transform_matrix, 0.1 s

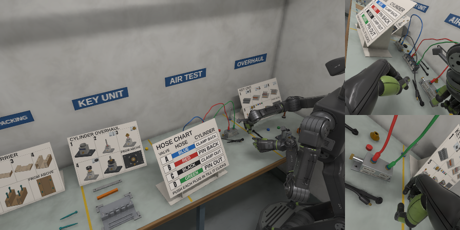R 498 23 69, -8 -12 -99, 84 -54 0, 12, tips 17 28 107, 17 66 108, 6 44 74, -10 40 66, -21 39 60. L 365 137 123, 85 -32 -42, -35 -94 1, 0, tips 30 -56 119, 19 -40 121, 7 -45 63, -10 -43 56, -22 -42 51. Base. Camera -256 1230 1055, 69 -50 -52, -61 -79 -5
right matrix: 0.534 0.841 -0.082 0.498 0.833 -0.540 -0.119 0.023 -0.145 -0.005 -0.989 0.069; gripper: 0.012; thumb: 0.017 0.028 0.107; index: 0.017 0.066 0.108; middle: 0.006 0.044 0.074; ring: -0.010 0.040 0.066; little: -0.021 0.039 0.060
left matrix: 0.395 -0.349 0.850 0.365 -0.138 -0.937 -0.321 0.137 0.908 0.009 -0.418 0.123; gripper: 0.000; thumb: 0.030 -0.056 0.119; index: 0.019 -0.040 0.121; middle: 0.007 -0.045 0.063; ring: -0.010 -0.043 0.056; little: -0.022 -0.042 0.051
base: 0.000 0.000 0.000

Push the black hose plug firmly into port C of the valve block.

right matrix: 0.534 0.841 -0.082 0.499 0.832 -0.541 -0.122 0.026 -0.147 -0.003 -0.989 0.068; thumb: 0.018 0.028 0.107; index: 0.018 0.066 0.108; ring: -0.010 0.040 0.065
left matrix: 0.395 -0.351 0.849 0.366 -0.137 -0.936 -0.323 0.140 0.908 0.011 -0.418 0.122; thumb: 0.022 -0.081 0.103; index: 0.025 -0.013 0.101; middle: 0.007 -0.044 0.063; ring: -0.011 -0.042 0.056; little: -0.021 -0.041 0.051
base: 0.008 0.046 0.001
